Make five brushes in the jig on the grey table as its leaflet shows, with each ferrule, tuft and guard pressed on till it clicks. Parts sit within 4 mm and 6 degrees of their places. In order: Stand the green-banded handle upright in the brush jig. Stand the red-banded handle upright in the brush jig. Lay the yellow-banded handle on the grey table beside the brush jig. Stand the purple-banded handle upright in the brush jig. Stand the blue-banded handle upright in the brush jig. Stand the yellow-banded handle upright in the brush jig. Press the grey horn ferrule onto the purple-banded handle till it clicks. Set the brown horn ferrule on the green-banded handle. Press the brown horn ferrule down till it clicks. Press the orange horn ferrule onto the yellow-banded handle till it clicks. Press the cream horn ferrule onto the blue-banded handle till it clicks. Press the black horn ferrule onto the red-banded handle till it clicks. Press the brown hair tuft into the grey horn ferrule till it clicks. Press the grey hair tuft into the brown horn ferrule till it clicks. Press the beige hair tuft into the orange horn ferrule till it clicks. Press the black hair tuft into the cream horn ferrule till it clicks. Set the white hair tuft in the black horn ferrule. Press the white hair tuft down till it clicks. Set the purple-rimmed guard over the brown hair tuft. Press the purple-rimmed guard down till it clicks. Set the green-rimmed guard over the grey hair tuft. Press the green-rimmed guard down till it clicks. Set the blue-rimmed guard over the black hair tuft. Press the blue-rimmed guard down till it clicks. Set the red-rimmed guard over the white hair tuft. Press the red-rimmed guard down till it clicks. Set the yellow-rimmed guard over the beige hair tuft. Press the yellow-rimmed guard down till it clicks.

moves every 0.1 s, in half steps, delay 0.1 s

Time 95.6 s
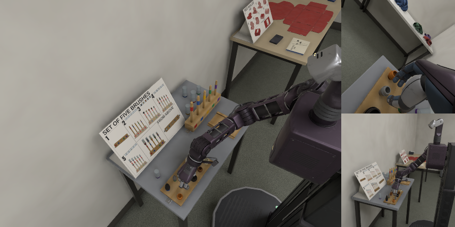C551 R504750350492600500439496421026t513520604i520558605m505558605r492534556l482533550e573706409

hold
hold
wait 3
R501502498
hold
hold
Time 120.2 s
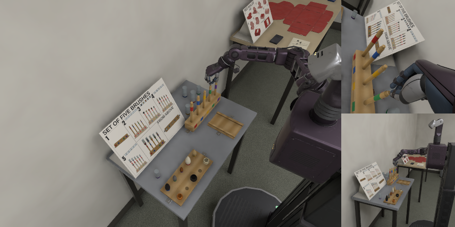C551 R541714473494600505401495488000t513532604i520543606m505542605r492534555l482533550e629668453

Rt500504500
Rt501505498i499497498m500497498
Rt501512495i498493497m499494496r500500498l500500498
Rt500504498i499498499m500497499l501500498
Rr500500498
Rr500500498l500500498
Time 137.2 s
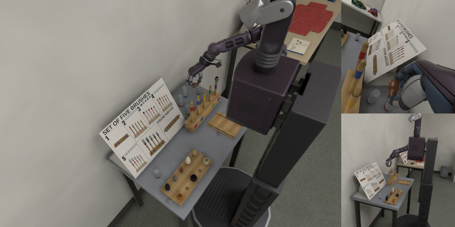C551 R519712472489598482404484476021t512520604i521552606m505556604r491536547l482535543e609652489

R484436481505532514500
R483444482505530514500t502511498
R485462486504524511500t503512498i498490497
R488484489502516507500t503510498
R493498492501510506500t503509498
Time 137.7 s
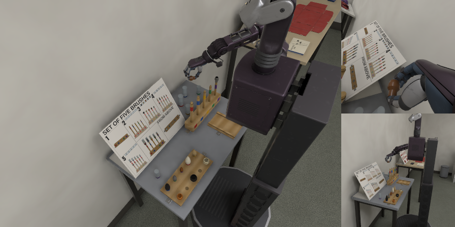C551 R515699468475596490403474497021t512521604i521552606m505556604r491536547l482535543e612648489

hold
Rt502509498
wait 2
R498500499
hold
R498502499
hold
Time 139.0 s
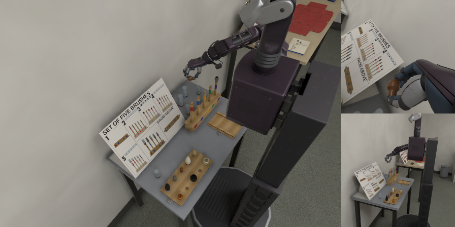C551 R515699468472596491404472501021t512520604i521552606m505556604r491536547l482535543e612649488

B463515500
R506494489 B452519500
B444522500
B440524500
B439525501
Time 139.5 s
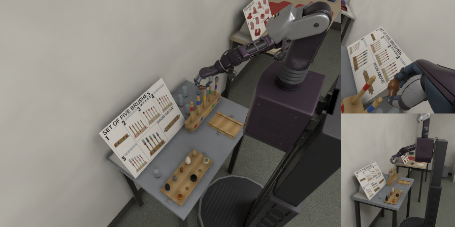C551 R529699447472596491404472501021t512520604i521552606m505556604r491536547l482535543e624649471

B442524501
B446522500
B454518500
B464514500
B476509500
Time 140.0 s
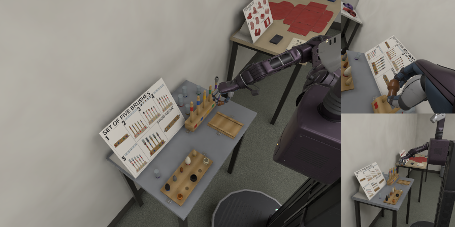C551 R547698421472596492404472501021t512520604i521552606m505556604r491536547l482535543e644649442

hold
hold
Rm501500500
hold
hold
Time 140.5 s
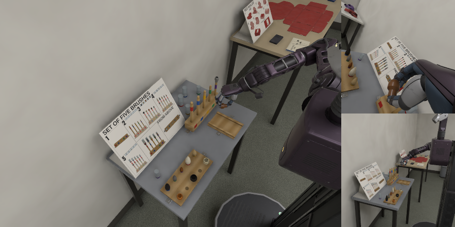C551 R548699420472596491404472501021t512520604i521552606m505556604r491536547l482535543e646649440

hold
hold
hold
hold
R495510496497506500500
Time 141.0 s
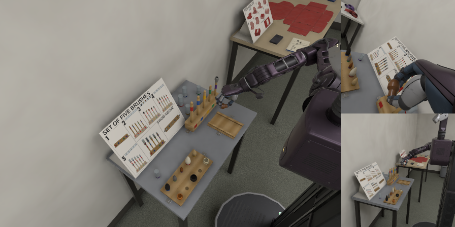C551 R548699419472596491404472501021t512520604i521552606m505556604r491536547l482535543e646649440

R491522496496514502500
R485538494493522502500
R480548493492530504500
R477556491489536504500
R476560492489538504500t503510498i497489496
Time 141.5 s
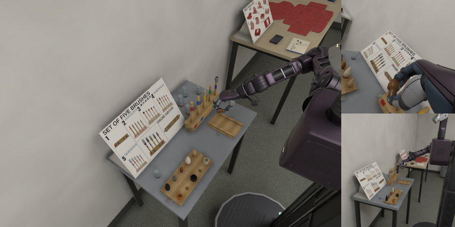C551 R545708418468594491407471522021t512520604i521552606m505556604r491536547l482535543e643662437

R474562491486540505500
R474564491486540505500
R476564489489540504500t503512498i497488496m500499500
R477564491489540504500t503514497m500498500
R477564491489540504500
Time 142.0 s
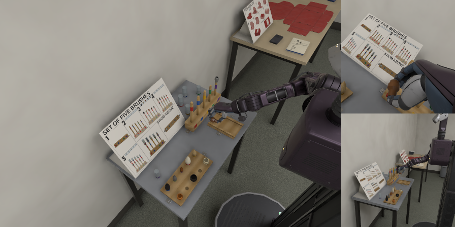C551 R539723417462592493420471552021t513520604i520552606m505556604r491536547l482535543e640681428

R476564492489538504500i499489496e476570432
R474562491489540504500
R474564491488540503500t502511498i499490497m501500500
R477564491488540503500t502512497i498488496m500499499
R479564492489538504500t502513497i497487496
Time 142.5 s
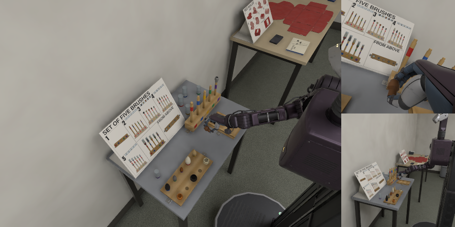C551 R533739415457590496443476579021t513521605i521553606m505556604r491536547l482535543e633699409

R479564492488540506500i497487495
R480564493489538504500e457532431
R483558492489536504500t503513497i498488496e458524442
R486548495492530504500
R491536496493522502500t503511497i498490496m501500500
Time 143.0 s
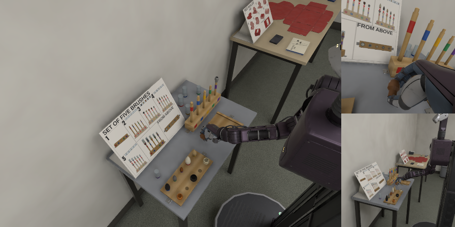C551 R528755414453588502473483595021t512521604i520553606m505556604r491536547l482535543e624709391

R495526496494514501500t503508498i498490497m501501500
R498514499497508500500
R498504499
Ri498491497
hold
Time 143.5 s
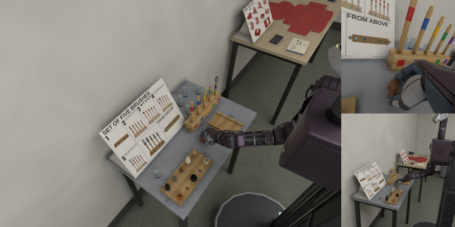C551 R527759414452588504482486597022t513520604i520552606m506556604r491536547l482535543e619711385

hold
hold
hold
R500500500
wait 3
R498502499
R498506499
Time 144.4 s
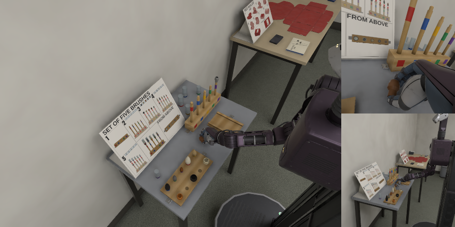C551 R528759414452588504481486597022t513520604i520553606m506556604r491536547l482535543e619711385

R498508499
R498508499t501507499i499493498
R498506499t500502499i500498499
Rt500499500i500501500m500501500
Rt500497500i500503500m500503500
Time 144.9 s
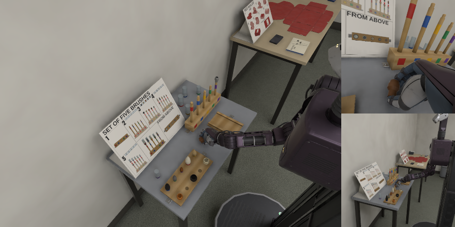C551 R527761414452588503482486597022t512520604i521553605m506556604r491536547l482535543e619711385

Rt501495500i499506500m500506500
Rt501490500i500516499m500512501r500498502l500500502
Rt500493500i499513499m500509501r500499503l500499503
Rt500497500i500508500m500504501r500498506l501498505
Ri500501500l500499503
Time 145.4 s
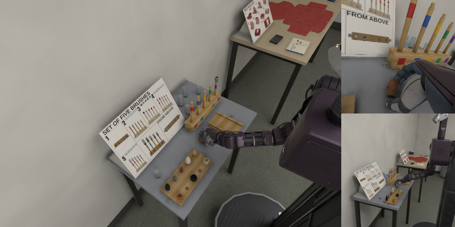C551 R527761414452588504481486597042t513512604i520566605m506567605r491535549l482534544e619711385

Rr500500502l500500503
Rr500500502l500500502
hold
R501496498l501499502
R504484498r500500502
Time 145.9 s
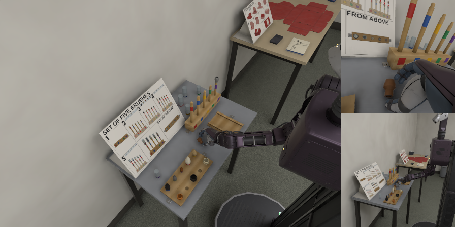C551 R527761414452588504481486597042t513512604i520567605m506566605r492534554l482533549e619711385

R507470498t500505500i500495500m500496500
R507468498505492496500
R504476498508480493500t500501500i500499500m499500500
R500486497512470491500t500506500i500498500m500498500r500500499l500501499
R497492498514466488500t500499500i500501500m499500500r500499500l500501500
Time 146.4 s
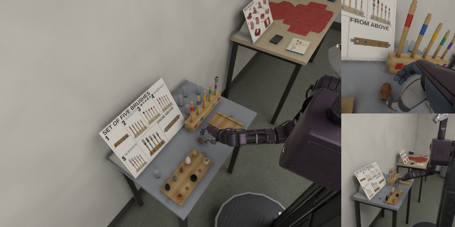C551 R529755414455589503473483595036t513515604i520564605m505564605r492534556l482532550e623709389

R497498498517464488500t500505500i500497500m500497500r500500499l500500499e510484550
R497498498517462488500t500499500i500501500m500501500r500500501l500500501
R497496498514462488500t500506500i500497500m500498500r500500499l500500499
R497496498514462488500t500499500i500499500m500499500r500500501l500500501
R496496499515462486500i500499500m500499500
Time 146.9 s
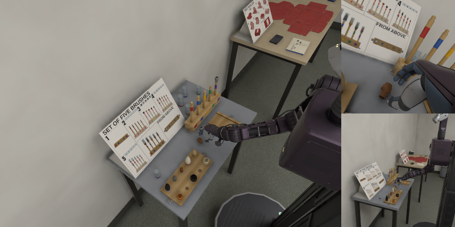C551 R529754413464593502443476578030t513519604i520562605m505562605r492534555l482533550e625705401

R497498498515462486500t500497500
R497498498514462488500t500498500i500501500
R497498498516462489500
R495496496517462488500
R495496496515462486500
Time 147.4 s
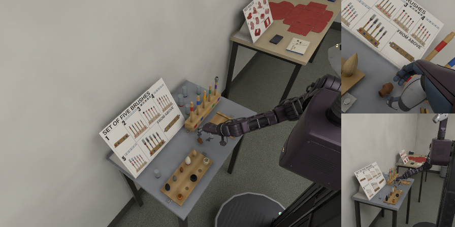C551 R528754413472596504420474555032t513517604i520562605m505562605r492534556l482533551e624701410

R495496496514462488500
R497498498514462488500
R498498496515462486500
R498498496515464486500e476464542
R495496496514464488500
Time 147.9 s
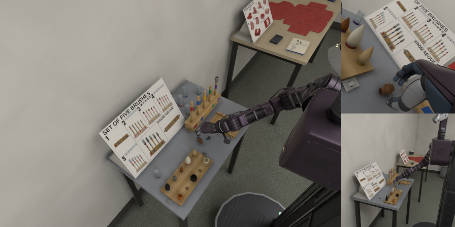C551 R528753413481598510404480519033t513517604i520562605m505562605r492534556l482533551e619692422

R497498498516462489500
R496498495517462488500
R498498496515462486500
R495498496515464486500
R495498496514464488500
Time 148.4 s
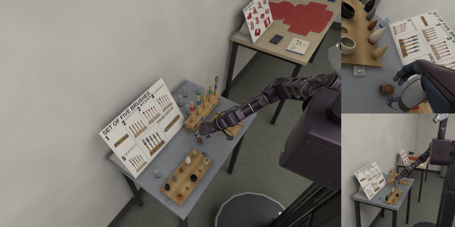C551 R527753412487597519402490485033t513517604i520562605m505562605r492534556l482533551e612684430

R498500496513468490500
R500500497509474492500
R500500497506484495500
R498500499504490495500
R500500497
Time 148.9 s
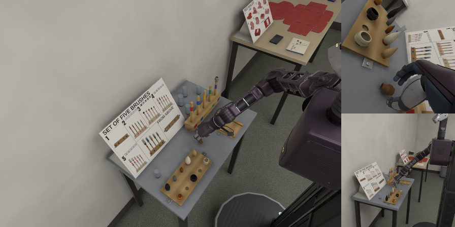C551 R527753412489596525407499463033t513517604i520562605m505562605r492534556l482533551e606679434

R500498497501498498500
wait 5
R500500497
hold
hold
hold
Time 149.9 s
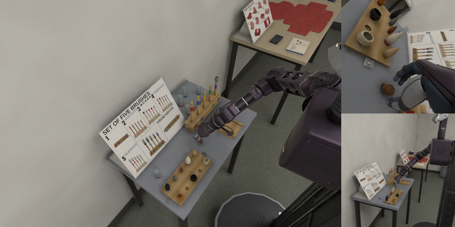C551 R527753412490596525408500462033t513517604i520562605m505562605r492534556l482533551e606678434

R495508496500492500500
R490516497500484500500
R487520500502478501500
R488520503502476501500
R491522506500482500500
R494524505500492500500
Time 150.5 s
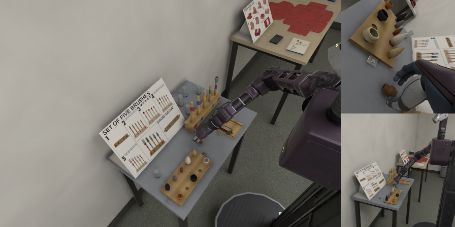C551 R524757412486596524415500448033t513517604i520562605m505562605r492534556l482533551e600676434

R496516502
hold
hold
Rt500505500i500496500m500495500
R501500498
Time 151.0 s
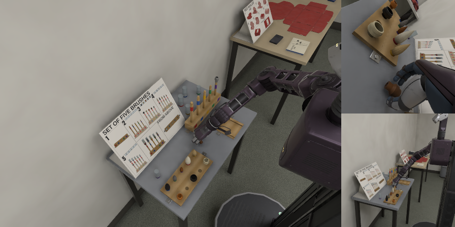C551 R523760413485596523415500447032t513517604i520561605m505561605r492534556l482533551e598677433

R501502498i500495500
Rt500504500i500495500m500495500
Rt500504500i500496500m500496500
Rt500499500i500495500m500498500
Ri500495500m500501500
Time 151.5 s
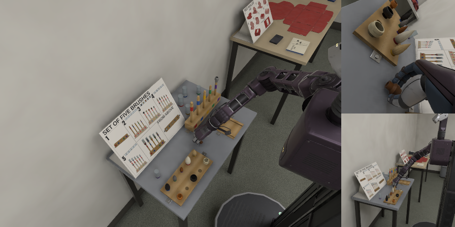C551 R523760413485596523415500447021t513522605i520555605m505555605r492534556l482533551e598677433

Rt500505499i499499500m500498499r500500499l500500499
Rt501514497i499497499m500494498r500500498l500500498
Rt501515496r500500497l501500498
R498496499t502515496i499494498m500493498l501500498
R498484499502500501500i499493498r500500498l501501498
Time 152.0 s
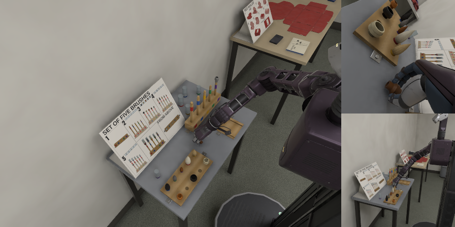C551 R524760413485596523415500447019t513524604i520555606m505555605r492534553l482533549e598677433

R500470500503500502500m500492497r500500498l501500498
R507454508512500507500t501513496r500500498l500500498
R513442520522500514500r500500498l500500498
R519432534530500520500
R523430547533500522500t501514496r500500498l500500498
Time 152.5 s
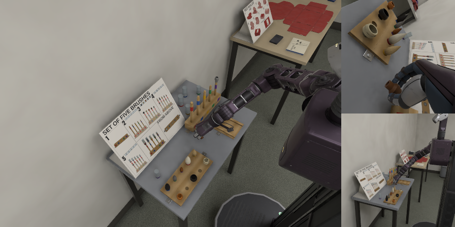C551 R525748417477591536415500447018t513524604i520554605m505555605r492534551l482533546e608675436

R525432553536500522500t501516495i499492497m500491496r500500498e564482515
R526436556536500522500t501518494i498491497m500490496l500501498
R523438559536500522500t501519494i498490497r500501498
R525440563538500523500i498491497
R524442565538500523500l500501499
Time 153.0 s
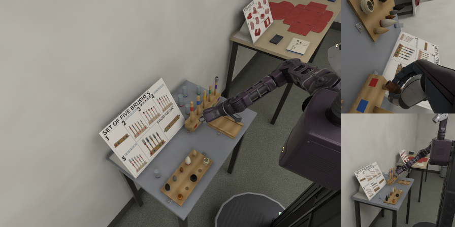C551 R530733431463572559415500447018t513524604i520554605m505554605r492534548l482534544e621672439

R526446566536500522500
R523448567535500523500
R523450569535500523500t501517495i499493498m499492497r500501499
R524452572538500523500t501519494i499492497m499491496
R522454574538500523500t502520493i499491497m499490496e536492492
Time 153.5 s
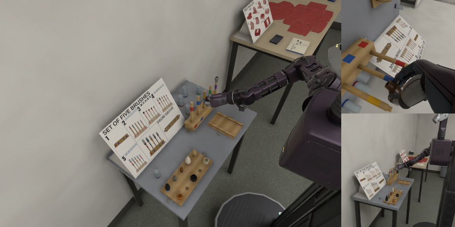C551 R536719450452543576415500447018t513524604i520554605m505554605r492535547l482535543e634668438

R523460577536500522500t501517494i499492497m500491496r499501500e526496492
R520468577536500522500t501515495i499493498m500492497e516502492
R516486569533500519500t501514496
R511504556527500517500t501513496i498494498m500493497
R507520535519500511500
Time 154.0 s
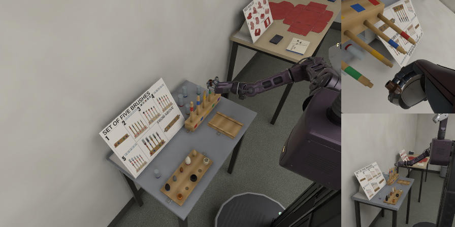C551 R542711470447507584415500447018t513524604i520554605m504554605r491536547l482535543e640669435

R504524515514500508500
R500516500
hold
hold
hold
